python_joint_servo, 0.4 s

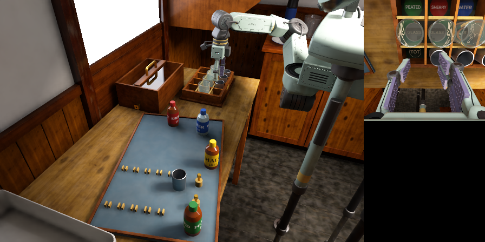R joints 73 110 -65 119 -60 100 41, 587 -46 125, 0 0 -100, 21 -98 0, 55. Torso joints 584. Base. Camera 120 952 665, 45 -67 -59, -83 -55 -1
arm.servo_j([1.276, 1.920, -1.136, 2.081, -1.048, 1.750, 0.719])
arm.gripper.move(0.055)
torso.move(0.584)
base.move(0.000, 0.000, 0.000)

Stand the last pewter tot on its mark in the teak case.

arm.servo_j([1.041, 1.984, -1.132, 2.081, -0.992, 1.716, 0.963])
